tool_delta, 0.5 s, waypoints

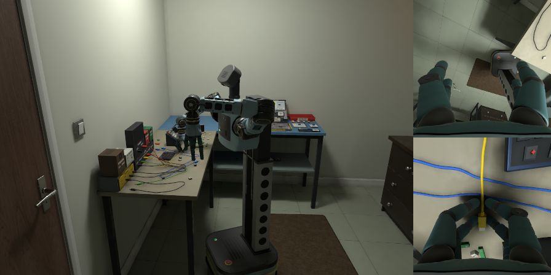R -195 785 2085, 0 100 1, -96 0 28, 8, tips 19 -12 131, 19 13 131, -19 14 132, -19 -14 132. L -64 467 1210, 0 100 0, -30 0 95, 112, tips 19 66 131, 19 -66 131, -19 -66 131, -19 66 131. Base. Camera 1600, 0 31 95, 100 1 0

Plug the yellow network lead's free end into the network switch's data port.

R500500498500500500492t500514493i500478489m500475487r500525487 L500500500 B500500500
